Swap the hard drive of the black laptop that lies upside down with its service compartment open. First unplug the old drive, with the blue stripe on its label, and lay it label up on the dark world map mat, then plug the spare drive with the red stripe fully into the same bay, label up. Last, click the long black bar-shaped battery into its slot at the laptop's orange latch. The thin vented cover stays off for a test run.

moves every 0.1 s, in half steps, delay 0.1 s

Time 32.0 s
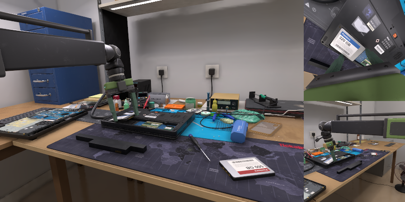C513 R475554425519597482586492550081e455489413

R510502508502476501500
R504502510502474501500
R501502513501472503500
R498502514500470504500
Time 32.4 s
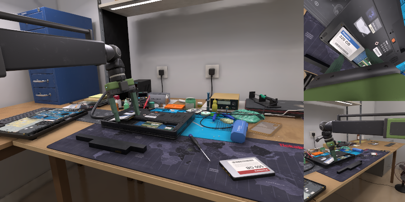C513 R476554425520597485580493560081e455489412

R498502514500470504500
R498502514500472504500
R497502514500472504500
R497502514500472504500
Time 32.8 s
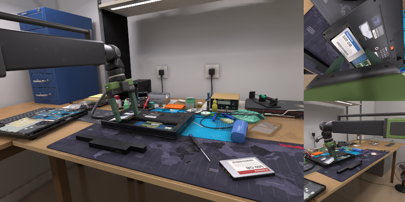C513 R476555427520597487569495572081e455489412

R497504514500472506496
R495504511500472506500
R495504511500472506500
R495504511500472506500
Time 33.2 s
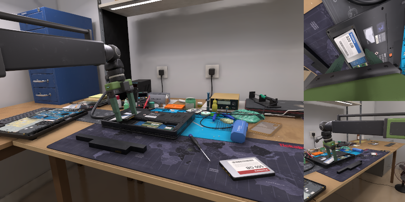C513 R475555428518598489558499582078e455489412

R494502508500472504496
R495502507500480504500
R497502503501488503492
R496500498
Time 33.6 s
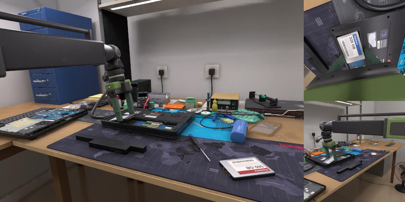C513 R474555429516598491546501589070e455489412

R496500494503498499490
R495500491501498498490
R495500491500500500490
hold
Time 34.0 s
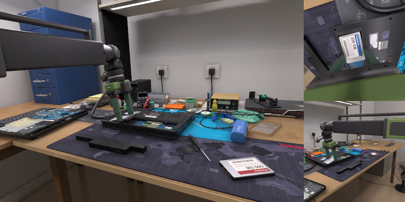C513 R473555428517598492545500589069e454489410

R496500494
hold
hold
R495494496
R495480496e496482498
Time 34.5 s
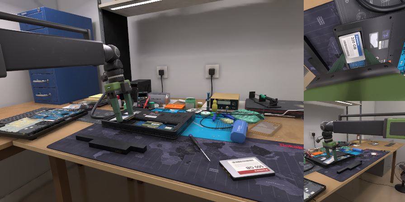C513 R473555428516598492546499589069e454489410

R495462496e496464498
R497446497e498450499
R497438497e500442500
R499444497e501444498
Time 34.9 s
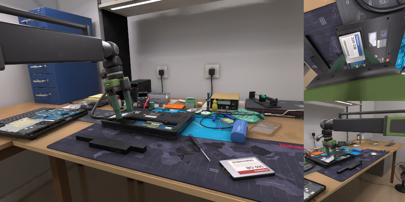C513 R473550428517598491545500589070e454483410

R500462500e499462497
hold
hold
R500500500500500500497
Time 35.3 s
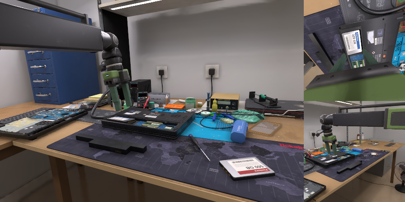C513 R473544427516598491545500589059e454478410

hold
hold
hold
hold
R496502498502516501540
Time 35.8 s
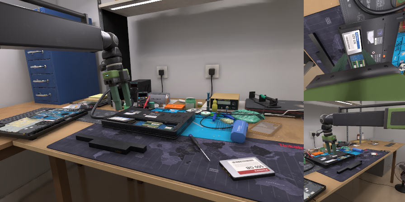C513 R473544427516598491545500589056e454478410

R494502500503536503540
R490504498504558506540
R488502497506574507530
R484504496506586507500
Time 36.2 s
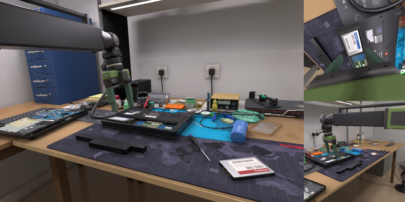C513 R472544427513599490561500579102e455478410

R484502496508590508500
R484502498508592506500
R486502498509592504500
R486502498509592504500
